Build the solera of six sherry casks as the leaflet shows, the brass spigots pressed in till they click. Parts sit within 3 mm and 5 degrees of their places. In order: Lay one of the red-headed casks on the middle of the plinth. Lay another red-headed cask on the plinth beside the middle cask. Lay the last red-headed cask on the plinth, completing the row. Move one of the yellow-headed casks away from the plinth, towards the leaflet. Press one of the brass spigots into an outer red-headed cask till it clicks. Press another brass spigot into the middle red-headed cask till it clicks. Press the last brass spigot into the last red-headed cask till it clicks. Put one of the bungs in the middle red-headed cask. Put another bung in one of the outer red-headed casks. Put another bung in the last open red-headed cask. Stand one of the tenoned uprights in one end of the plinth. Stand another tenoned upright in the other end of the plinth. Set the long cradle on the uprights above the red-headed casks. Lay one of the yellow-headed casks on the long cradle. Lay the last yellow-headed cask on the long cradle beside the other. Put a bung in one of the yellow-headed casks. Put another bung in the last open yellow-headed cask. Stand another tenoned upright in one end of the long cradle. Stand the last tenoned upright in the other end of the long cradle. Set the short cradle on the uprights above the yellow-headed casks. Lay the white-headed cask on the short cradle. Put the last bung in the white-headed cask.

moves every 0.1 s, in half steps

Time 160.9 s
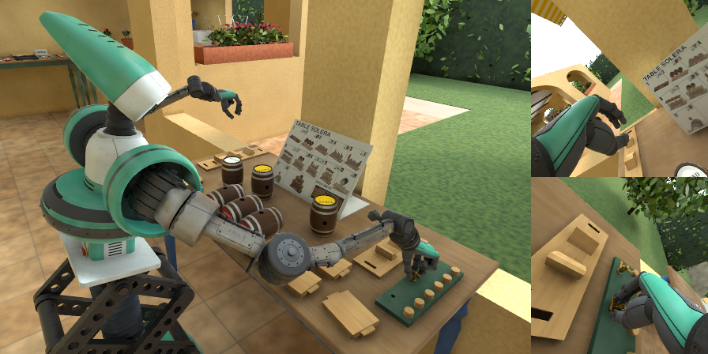C526 R609667442507599489589499545006t515534625i524554627m506556626r490540566l478539560e511619394 L469599597525590535432542440016t515469624i524438626m506438625r490460566l479461560e361600564

Rt500505498i499496498m500498498
Rt501510496i498494497m500496497r500500498l501500498
Rt501513496r500500497
Rt502511497i499499499m500498499l501500497
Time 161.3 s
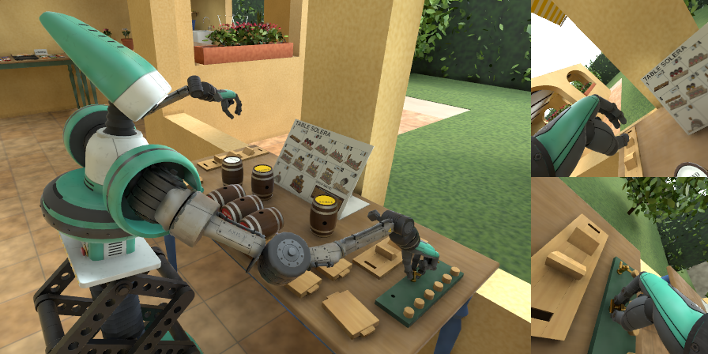C526 R609667443507599489589499545004t515533625i524550626m506555625r490540564l479539558e511619394 L469599597525590535432542440016t515469624i524438626m506438625r490460566l479461560e361600564

Rr500500497
Ri500498499r500500497l500500498
Rr500500497l500500498
hold
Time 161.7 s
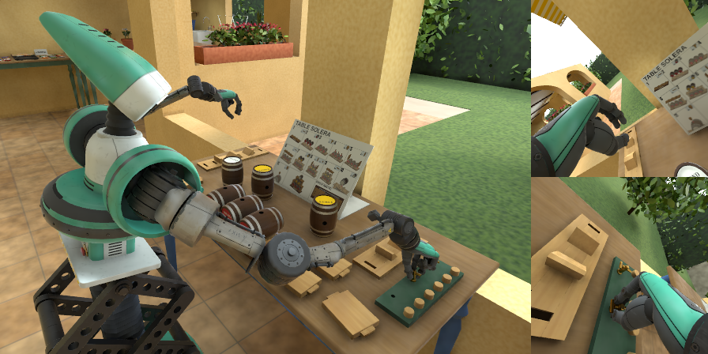C526 R609667443507599489589499545004t515533625i524551626m506555625r490540561l479540555e511619394 L469599597525590535432542440016t515469624i524438626m506438625r490460566l479461560e361600564

Rr500500497l500501498
R500496500
R500490500r500501498l500501498
R499480498
